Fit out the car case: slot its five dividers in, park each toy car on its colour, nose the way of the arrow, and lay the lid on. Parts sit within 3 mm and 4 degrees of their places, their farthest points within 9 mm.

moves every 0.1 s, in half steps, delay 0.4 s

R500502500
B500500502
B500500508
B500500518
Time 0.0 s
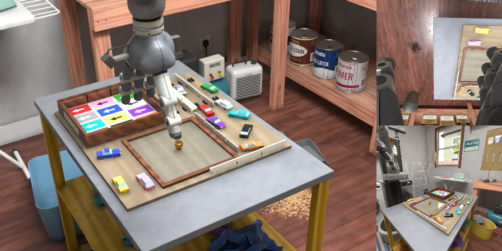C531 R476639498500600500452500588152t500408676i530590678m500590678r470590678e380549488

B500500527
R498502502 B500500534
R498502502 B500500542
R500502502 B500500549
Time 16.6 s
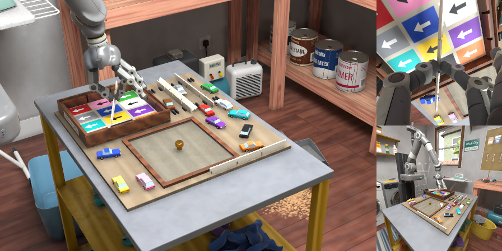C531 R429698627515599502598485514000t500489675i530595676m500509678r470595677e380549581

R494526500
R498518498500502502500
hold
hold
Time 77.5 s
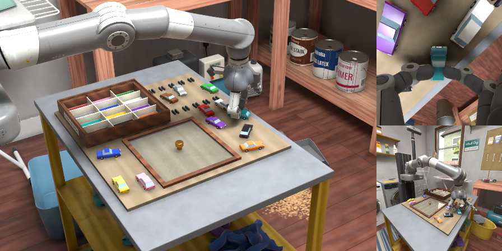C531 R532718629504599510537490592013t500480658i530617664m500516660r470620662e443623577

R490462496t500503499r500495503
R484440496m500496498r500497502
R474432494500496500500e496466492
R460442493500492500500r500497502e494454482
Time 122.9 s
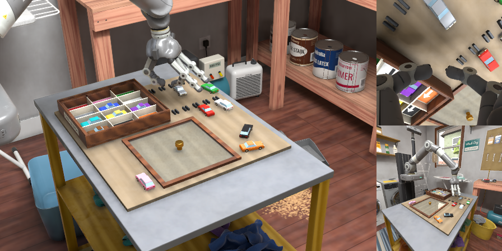C531 R478706656509600497596490474021t500477658i530624657m500521660r470621660e408580603

R555502535504448494500
R540516527504460496500
R526530514504474498500r500503497
R512538506502486498500
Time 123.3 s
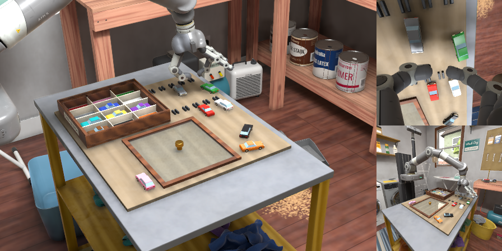C531 R499706670513599504593486535021t500477658i530625657m500521660r470624658e421598602

R500534500
R492522498
hold
hold
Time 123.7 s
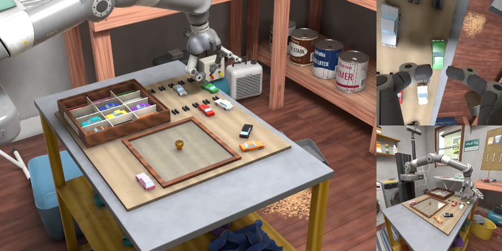C531 R509709676512599510577484561021t500477658i530625657m500521660r470622660e427615604

hold
R494512494
R494522494502500498500
R492524496
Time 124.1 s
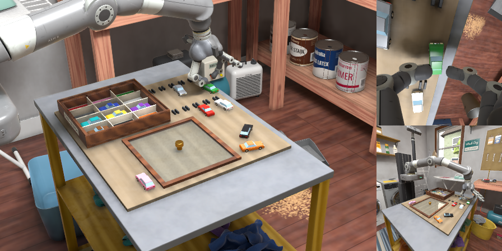C531 R510714677513599510576483563021t500477658i530625657m500521660r470622659e428619604

R494514496
R494508496
hold
hold
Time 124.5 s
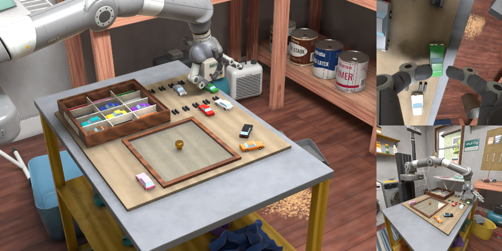C531 R510716677513599511576483563021t500477658i530625657m500521660r470622659e428620604

hold
hold
Rt500504500m500496500r500503497
Rt500505500m500495500
